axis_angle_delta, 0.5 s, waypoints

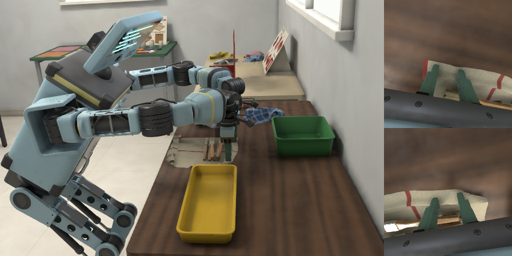R 615 -78 20, 0 1 -100, 0 -100 -1, 34. L 633 101 18, 0 0 -100, -1 -100 0, 34. Base. Camera 674 -1431 645, -13 93 -35, 99 11 -6

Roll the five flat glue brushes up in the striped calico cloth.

right position: 0.0 0.0 -0.5
left position: 0.0 0.0 -0.5
base: 0.0 0.0 0.0
